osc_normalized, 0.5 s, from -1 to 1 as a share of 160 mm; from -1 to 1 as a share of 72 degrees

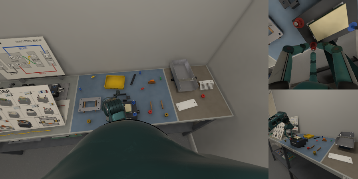R 372 71 965, -2 -1 -100, -88 -48 2, 27, tips 0 -22 152, 19 11 152, -19 11 152. Base. Camera 97 -11 1688, 51 -8 -86, -16 -99 0

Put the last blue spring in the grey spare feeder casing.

[0.567, -0.024, 0.185, 0.028, -0.312, 0.130, 0.58, 0.000, -0.012, 0.000, 0.016, 0.004, 0.000, -0.012, 0.005, 0.000, 0.000, 0.000, 0.000]
